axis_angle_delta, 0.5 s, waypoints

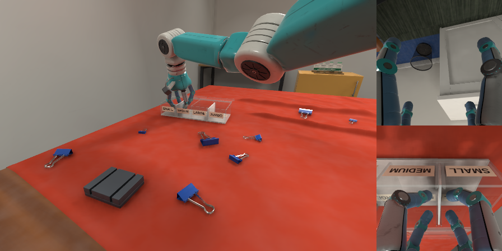R 642 -493 774, 17 -30 -94, 92 -29 25, 32, tips 0 -23 123, 23 0 123, 0 22 123, -23 0 123. L 476 286 904, 36 4 -93, -73 63 -26, 126, tips 0 73 123, 73 0 123, 0 -73 123, -73 0 123. Base. Head -43 22. Camera 147 -63 952, 68 -63 -37, -68 -73 0

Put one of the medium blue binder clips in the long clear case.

right position: -0.3 0.1 2.8; rotation: 0.17 -0.12 0.98 1.0; gripper: 3.2; thumb: 0.0 0.0 0.0; index: 0.0 0.0 0.0; middle: 0.0 0.0 0.0; ring: -0.1 0.0 0.0
left position: 0.0 0.0 0.0; middle: 0.0 0.0 0.0
base: 0.0 0.0 0.0
